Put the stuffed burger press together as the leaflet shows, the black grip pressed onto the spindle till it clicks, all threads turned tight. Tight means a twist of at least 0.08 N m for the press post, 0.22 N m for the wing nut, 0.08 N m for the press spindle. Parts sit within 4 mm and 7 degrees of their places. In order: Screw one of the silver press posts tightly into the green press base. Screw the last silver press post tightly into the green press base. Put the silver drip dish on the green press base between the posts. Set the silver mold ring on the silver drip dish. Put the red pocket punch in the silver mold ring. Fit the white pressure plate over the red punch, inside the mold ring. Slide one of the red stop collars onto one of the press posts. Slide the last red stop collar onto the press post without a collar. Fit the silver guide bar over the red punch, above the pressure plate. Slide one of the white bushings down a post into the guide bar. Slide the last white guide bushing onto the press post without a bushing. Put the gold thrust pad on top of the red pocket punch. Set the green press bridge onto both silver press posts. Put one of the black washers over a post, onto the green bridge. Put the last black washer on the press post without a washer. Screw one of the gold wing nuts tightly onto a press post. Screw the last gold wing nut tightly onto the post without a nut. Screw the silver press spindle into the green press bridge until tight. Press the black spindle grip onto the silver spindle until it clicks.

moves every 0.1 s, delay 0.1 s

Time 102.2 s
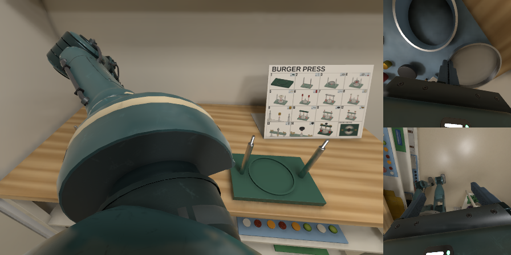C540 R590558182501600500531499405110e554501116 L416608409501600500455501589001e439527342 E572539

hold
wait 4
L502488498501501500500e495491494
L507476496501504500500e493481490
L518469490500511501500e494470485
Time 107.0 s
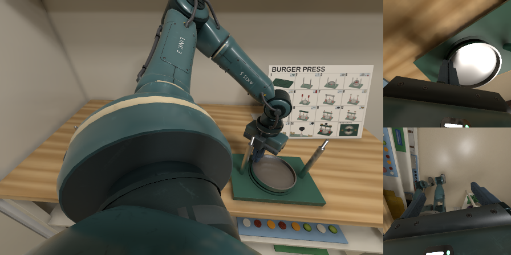C540 R590558182501600500531499405110e554501116 L556609339500600500566500425001e497510355 E572539

L500500500499500500500
hold
hold
hold
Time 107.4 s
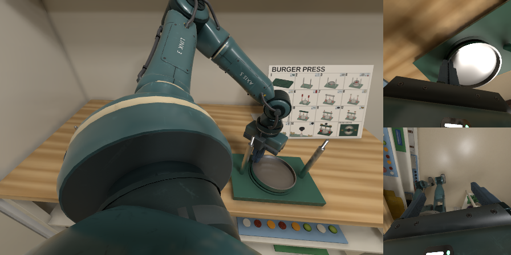C540 R590558182501600500531499405110e554501116 L556610339500600499566499425001e497510355 E572539

L500501501499500499500
L501502502
L501502502499500499500
L500502501
L500503500
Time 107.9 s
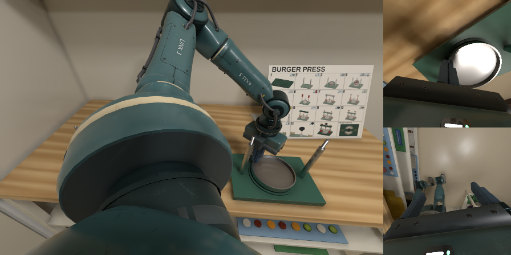C540 R590558182501600500531499405110e554501116 L556610340501600498566498425001e497511356 E572539

L500503500
L501502500
L500502500
L500502499
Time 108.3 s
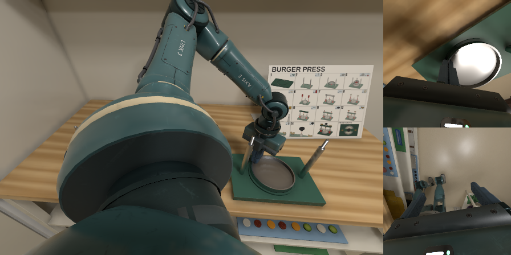C540 R590558182501600500531499405110e554501116 L556612340501600498566498425001e497512356 E572539

hold
L500500500
hold
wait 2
L500500500500500500514
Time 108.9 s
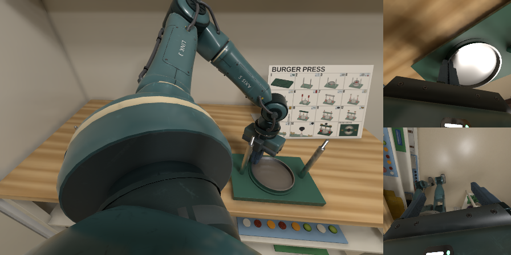C540 R590558182501600500531499405110e554501116 L556613340501600498566498425001e498512356 E572539

hold
hold
hold
hold
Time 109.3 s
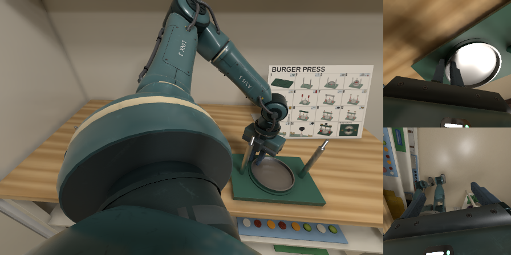C540 R590558182501600500531499405110e554501116 L556613340501600498566498425015e498512356 E572539

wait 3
L500491500
L500480500
L500470499
L499462500500500500509
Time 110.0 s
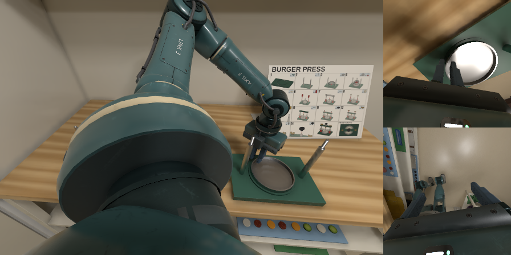C540 R590558182501600500531499405110e554501116 L556608340501600498566498425015e495511355 E572539

L494458502500499500500e474494498
L487457505500497501500e468497498
L478465509500495501500e461510501
L470476511500493501500e457517501
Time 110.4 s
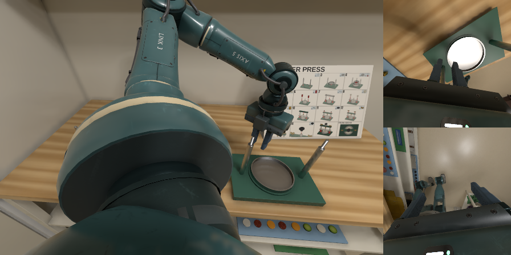C540 R590558182501600500531499405110e554501116 L554590341502600499568498427024e484508354 E572539

L466486513500492501500e460500492
L461493514500492501500e463479480
L457497516501491501500e462477475
L454500518501489501500e461483474
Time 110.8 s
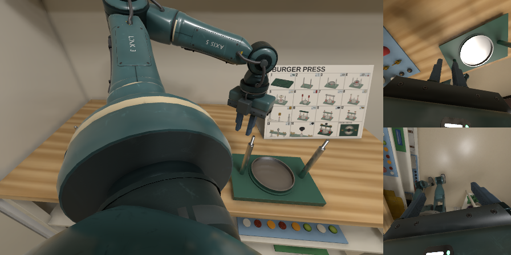C540 R590558182501600500531499405110e554501116 L539583346502600498576498435024e466508350 E572539

L452503519500489501500
L452504519500489501500
L452504518500490501500
L452504518500490501500
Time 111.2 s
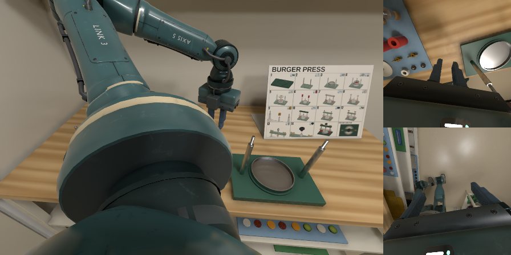C540 R590558182501600500531499405110e554501116 L518584354502600499586498448024e450501338 E572539

L452504518501489501500
L453504518501489501500
L453504518500490500500
L452504518500490500500
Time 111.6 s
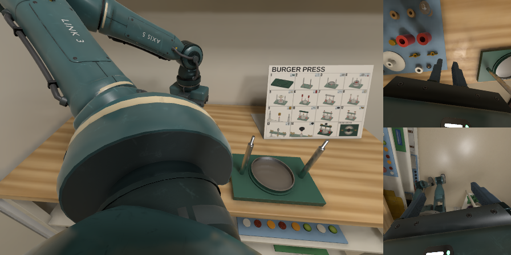C540 R590558182501600500531499405110e554501116 L497586362502600500593498463024e440497326 E572539

L451503518501489501500
L453503518501490501500e487505486
L453504518500490501500
L453504518500490501500
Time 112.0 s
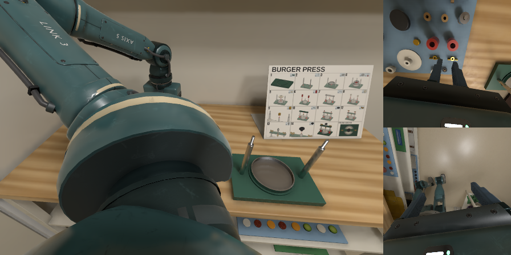C540 R590558182501600500531499405110e554501116 L475587370502600500598498478024e433498318 E572539

L451504519500489501500
L453504518500489501500
L452504518500490501500
L453505518500490501500
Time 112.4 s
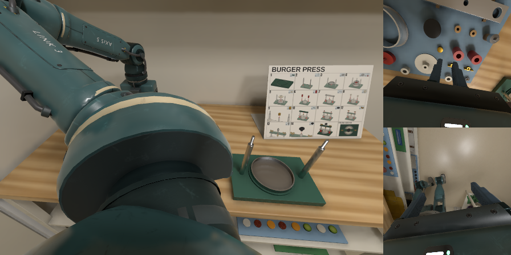C540 R590558182501600500531499405110e554501116 L454589378502600500600498495024e430501315 E572539

L454507518501490501500
L453510518501490501500
L455515517500490500500
L461523515500491500500
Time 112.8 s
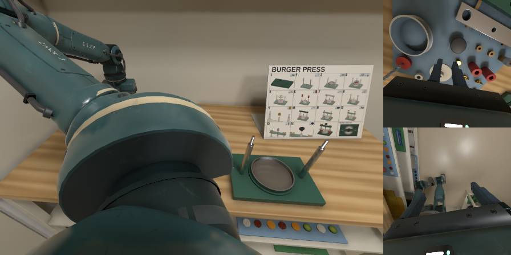C540 R590558182501600500531499405110e554501116 L433593386501600500599499510024e427507317 E572539

L471527512500493501500
L484523507
L494516503501499501500
hold
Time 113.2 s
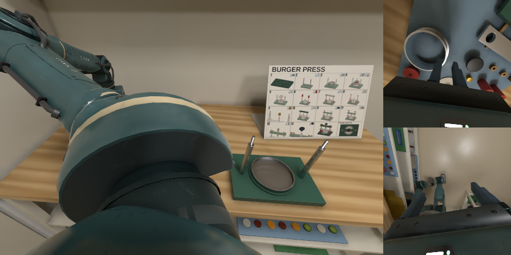C540 R590558182501600500531499405110e554501116 L420603390501600500598499520024e426516323 E572539

L501502500
hold
L500500500
hold
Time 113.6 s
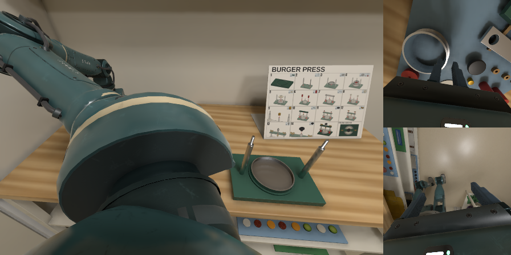C540 R590558182501600500531499405110e554501116 L420605391501600501598499521024e426517324 E572539

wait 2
L499506500
L499512500
L500518500500499499500
L500521500
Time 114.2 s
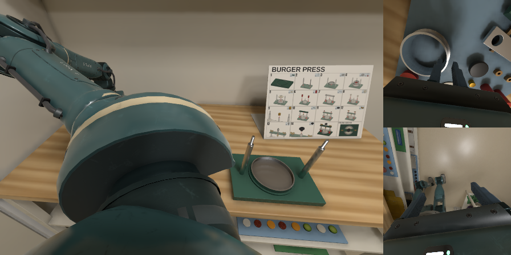C540 R590558182501600500531499405110e554501116 L419609391501600501598499521024e426518324 E572539

L500516500500500500500
L500509500
hold
L500501500
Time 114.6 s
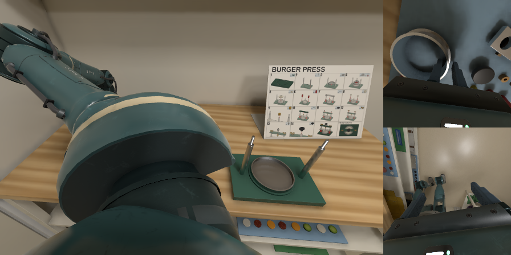C540 R590558182501600500531499405110e554501116 L419615391501600500598499521024e426522326 E572539

L500500500500500500476
hold
hold
hold
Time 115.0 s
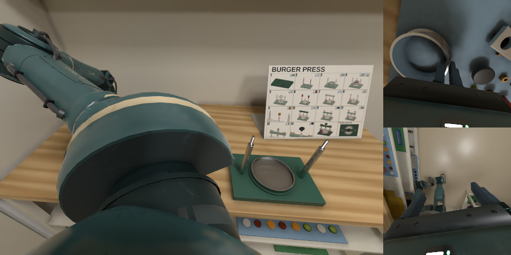C540 R590558182501600500531499405110e554501116 L419615391501600500598499521006e426522326 E572539

hold
L500500500
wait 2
L500496500
L500491500
